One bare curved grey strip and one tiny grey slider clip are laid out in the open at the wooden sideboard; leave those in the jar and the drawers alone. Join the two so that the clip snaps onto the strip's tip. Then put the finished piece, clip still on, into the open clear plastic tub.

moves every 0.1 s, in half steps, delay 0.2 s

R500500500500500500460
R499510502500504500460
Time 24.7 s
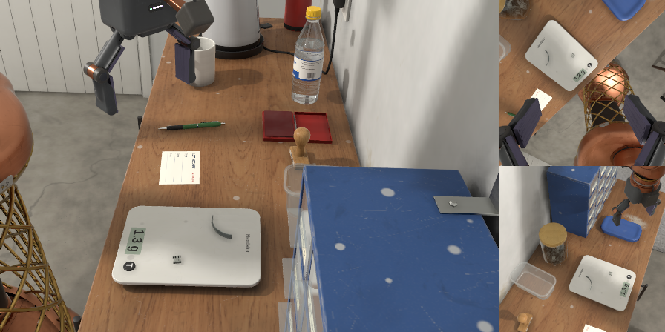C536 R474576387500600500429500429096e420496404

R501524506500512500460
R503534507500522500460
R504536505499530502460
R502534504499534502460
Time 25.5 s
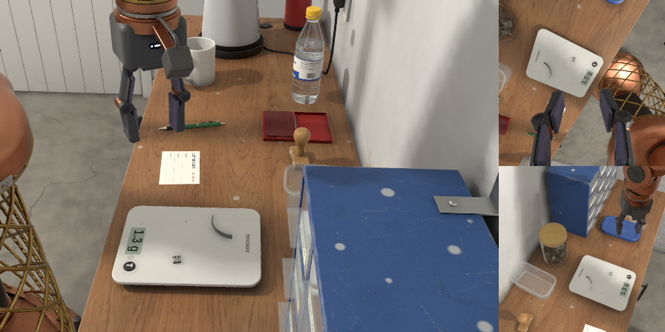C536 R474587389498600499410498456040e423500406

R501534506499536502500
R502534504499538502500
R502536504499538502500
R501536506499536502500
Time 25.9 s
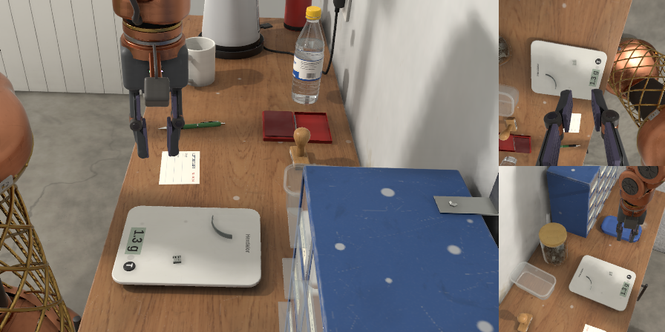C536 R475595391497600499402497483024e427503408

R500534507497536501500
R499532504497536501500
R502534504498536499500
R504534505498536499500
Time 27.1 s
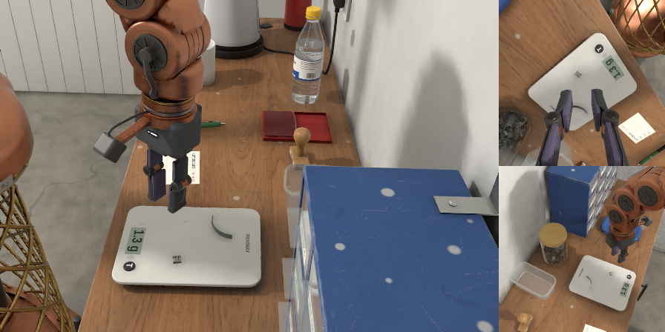C536 R476619394493600499422495562024e438516413

R501534503497536501500
R501534503496538499500
R502536504496538499500
R502536504497536501500
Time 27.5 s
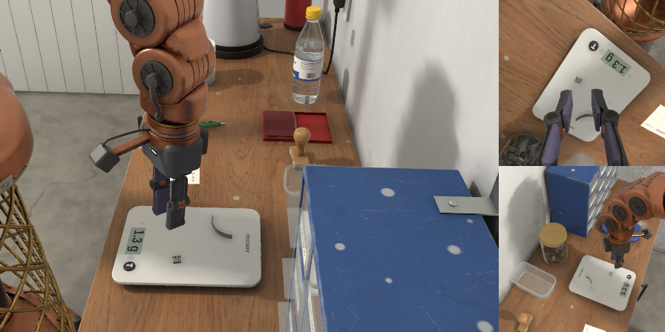C536 R476627394491600499442496581024e442522414

R502536501497536501500
R499536502496534499500
R499536502496534499500
R500530500497526501500
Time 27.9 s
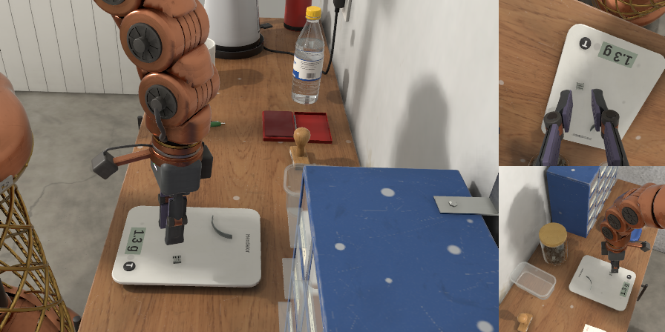C536 R476635395490599498467498594024e446527416

R503526499498514499500
R500516500
hold
R500500500500500500500
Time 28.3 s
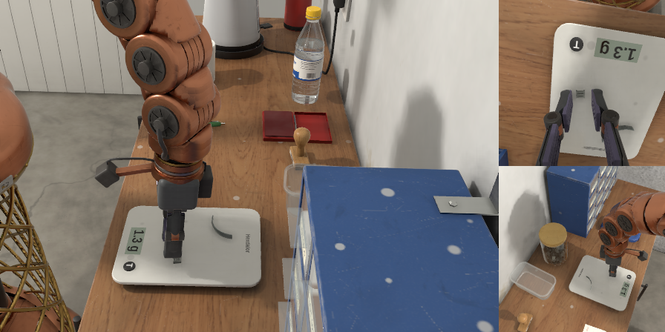C536 R476641395490599498482500598024e449533416

hold
hold
hold
R503502499
R507502500
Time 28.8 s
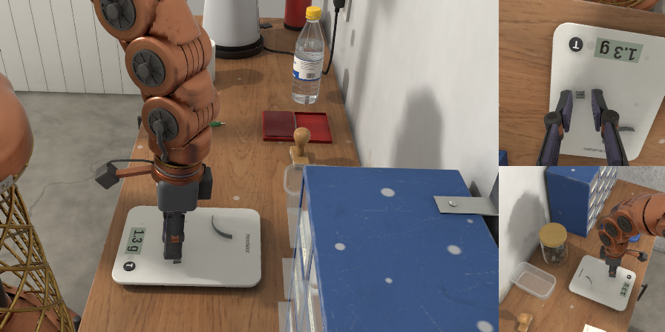C536 R476642395490599498482500598024e449533416

R510504500
R510504500
R509506501
R507506500
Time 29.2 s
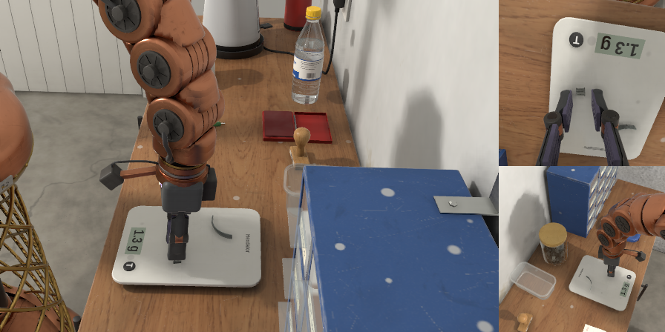C536 R478642395490599498482500598024e450534416

R506506499
R504506501
R504506501
R504506501
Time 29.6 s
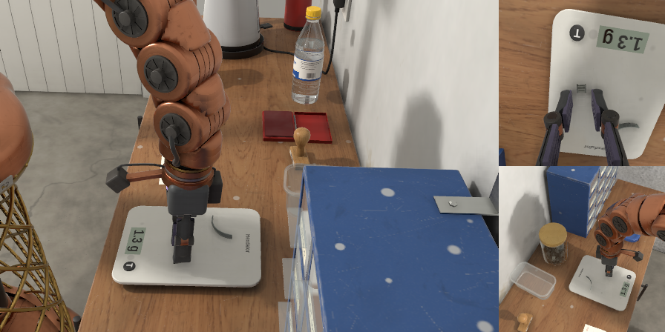C536 R479643395490599498482500598024e451535416

R504506501
R503506499
R503506499
R501506498
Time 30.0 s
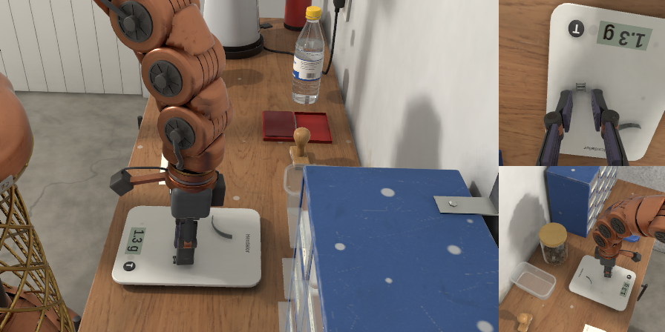C536 R480645396489599498482500598024e452537415

R500506500
R500504500
hold
R500502500
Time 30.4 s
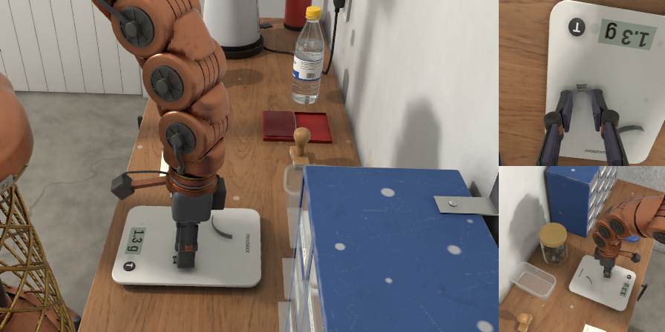C536 R481646395490599498482500598024e453538415

R500504500
hold
R500502500
R500502500
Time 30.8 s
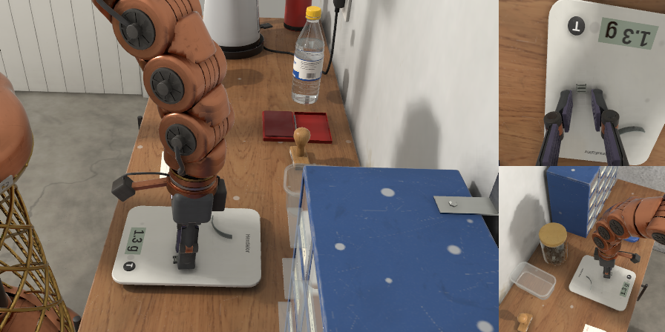C536 R481647395490599498482500598024e453538415

R500504500
R500500500
hold
hold
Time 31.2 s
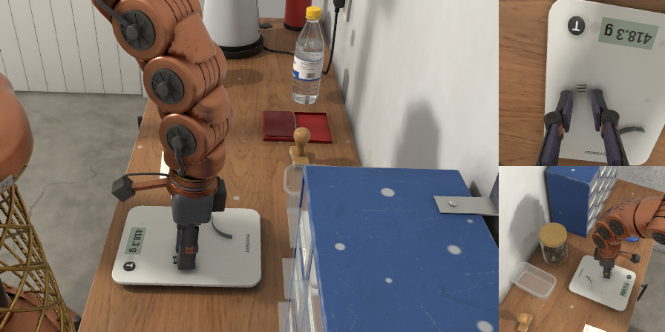C536 R481647395490599498482500598024e453539415

hold
hold
hold
R498500499500500500486
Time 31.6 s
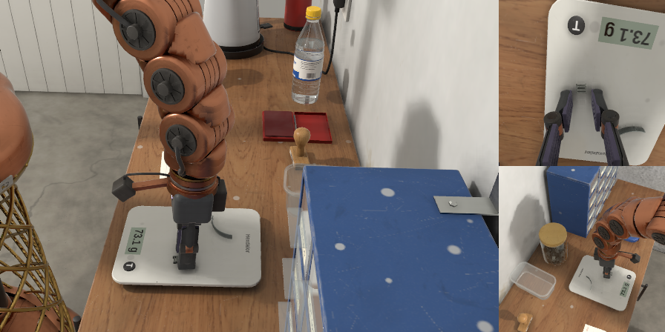C536 R481647395490599498482500598024e453539415

hold
hold
R500500500
hold
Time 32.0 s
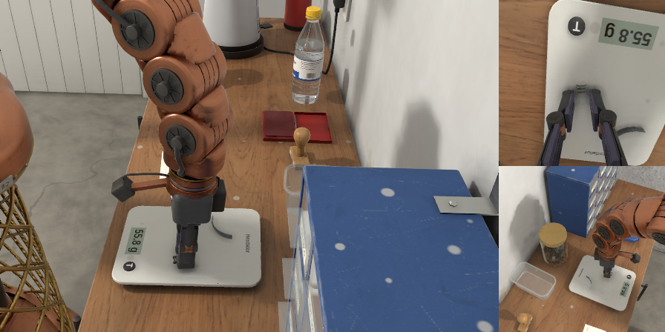C536 R481647395490599498482500598016e453538415

hold
R500500500500500500497
hold
hold
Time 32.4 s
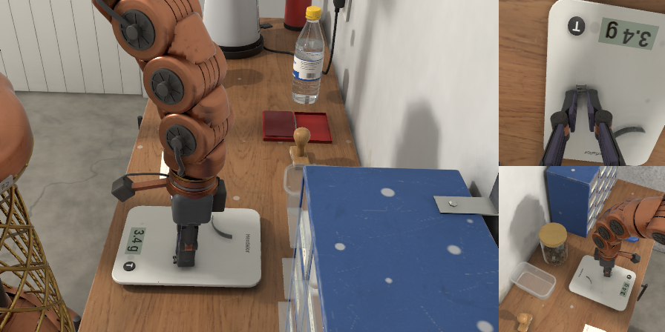C536 R481647395490599498482500598012e453538415

hold
hold
R499486497505498496500
R499476494508496491500
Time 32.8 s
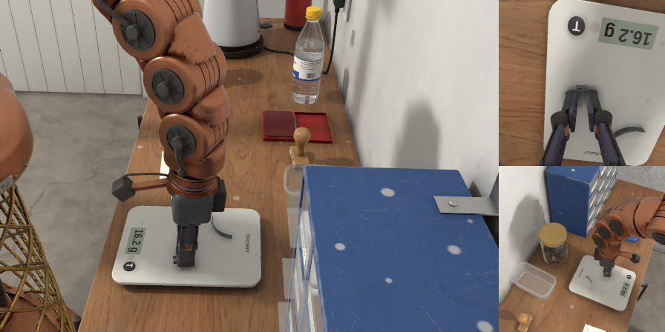C536 R481647395490599498482500598012e453539415

R497478493516492484500
R499488494520488477500
R501490496522486474500
R498492499522486474500
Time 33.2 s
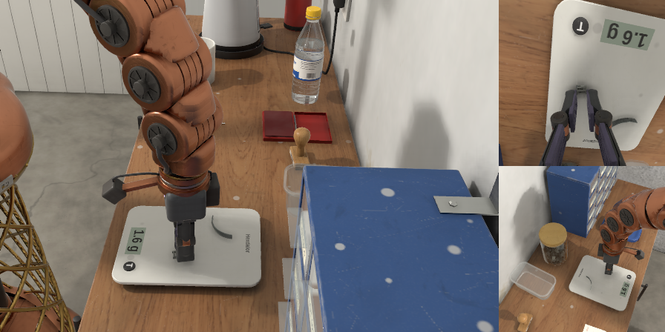C536 R480643394499600507477493597012e449534410

R501494496521488473500
R502492494520488470500
R499492494520488470500
R497494493520488470500
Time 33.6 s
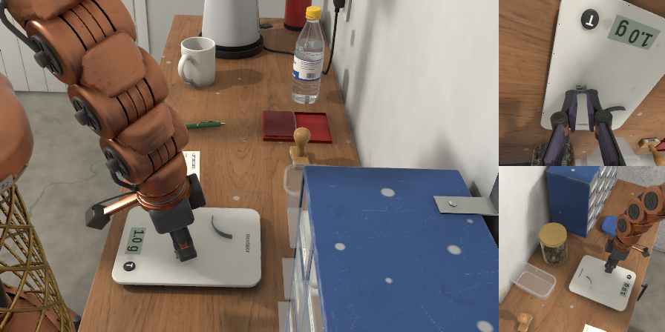C536 R481642394517596523465484592012e439531392

R499494494520488470500
R500494493519488469500
R498496492517488468500
R498496492517490468500
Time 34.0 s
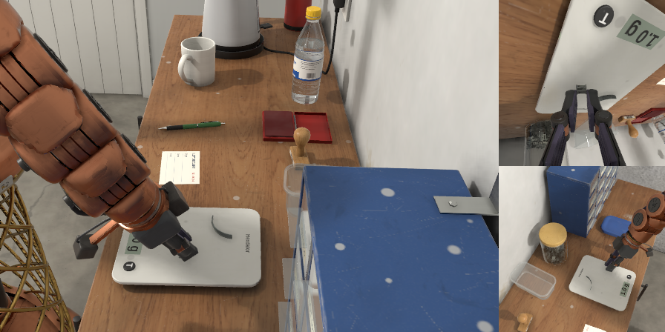C536 R481640393535585540453479586012e426536373

R498498492517490468500
R497500493517490468500
R497502493518492466500
R499504494518492466500e458574469
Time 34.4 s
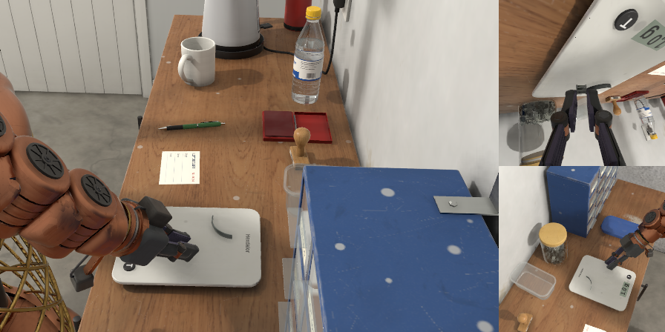C536 R480640391549569553441482579012e411549359

R499504497515492467500e475566476
R499504494514494466500e481558478
R498504496515496467500e489560480
R499506494515496467500
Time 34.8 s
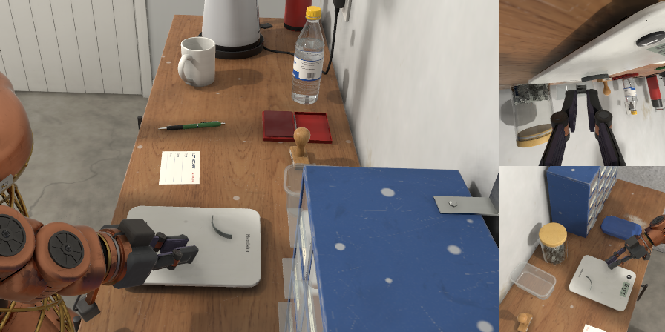C536 R480640390561548563433489573012e402564352

R501510496513496467500
R499518497511496473500
R499518497507498483500
R500520500e514518493
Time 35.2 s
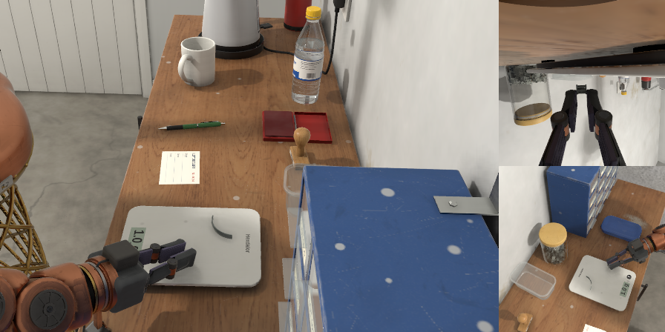C536 R480642389568526569429498571012e400577349

hold
R500504500
hold
hold
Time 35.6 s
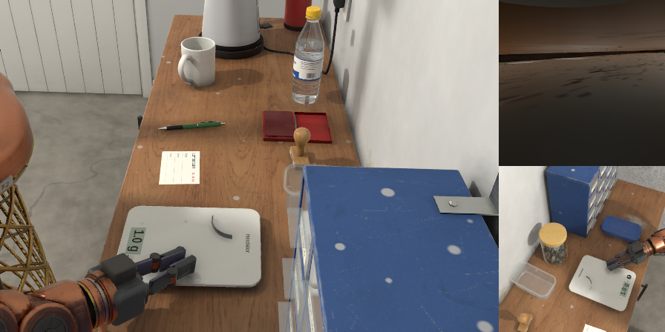C536 R480645389569521569429500570012e403582347

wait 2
R500502500
Re506496492
R500502500
R498504499
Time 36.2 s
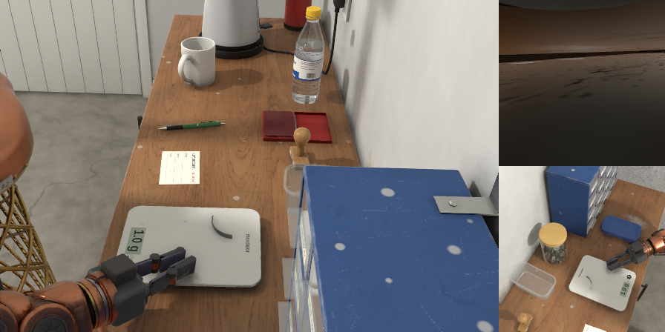C536 R480645388569521570429500570012e403583347

Re506500495
R500504500
R500504500e507498493
R500500500e500500500
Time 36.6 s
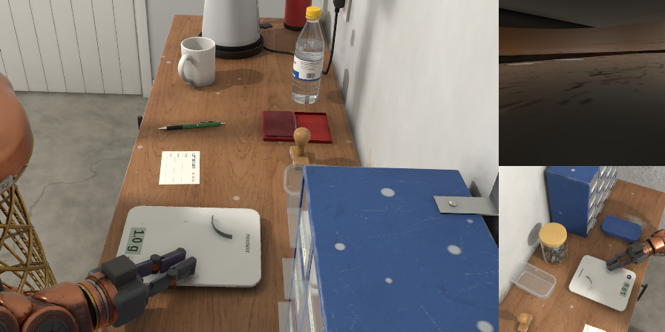C536 R480646388569521570429500570012e405582346

hold
hold
hold
hold
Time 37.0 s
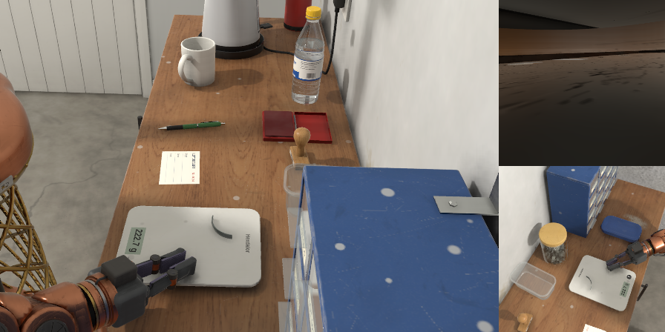C536 R480646388569521570429500570012e405582346

hold
R500500500500500500512
hold
hold
